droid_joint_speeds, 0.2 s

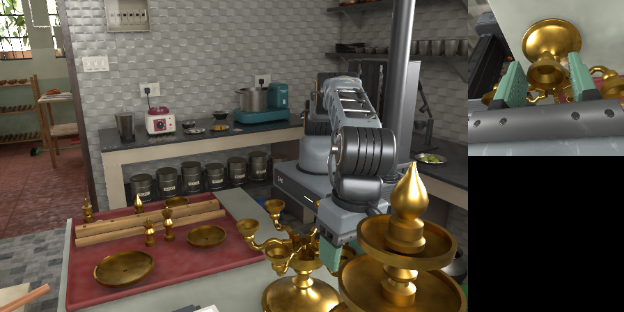R joints -60 61 40 -4 85 -33, 372 520 182, 0 -14 -99, 100 8 -1, 53. Torso joints 569. Base. Camera 727 946 528, -34 -89 -31, -93 37 -3

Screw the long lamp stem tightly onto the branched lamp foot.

[0.01, -0.14, -0.03, 0.00, 0.17, -0.02, 0.43, 0.000, 0.000, 0.000, 0.00]
